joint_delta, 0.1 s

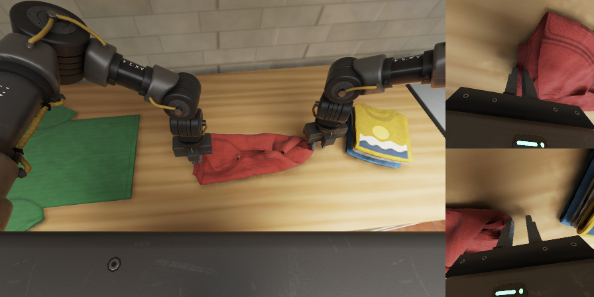R joints 91 33 -125 102 -65 -11 -29, 483 -329 22, 2 -19 -98, 11 -98 19, 26. L joints 88 8 -121 104 -59 -9 10, 433 88 14, 0 0 -100, 11 -99 0, 10. Torso joints 766. Base. Head 0 60. Camera 116 0 645, 50 0 -87, 0 -100 0

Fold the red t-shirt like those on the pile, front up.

R502524499496512503471503 L499500500499501500499500 B500500500 E499500
